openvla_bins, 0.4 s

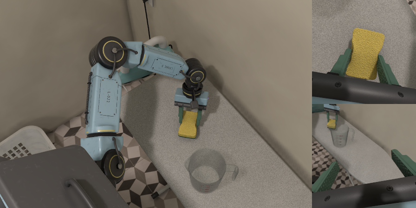R 167 434 841, 37 -52 77, 86 -12 -49, 110. L 122 59 1365, -1 80 60, -98 -14 17, 52. Camera 2163, -7 -48 -87

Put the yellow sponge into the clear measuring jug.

128 128 128 128 128 128 255 114 140 126 128 124 121 118
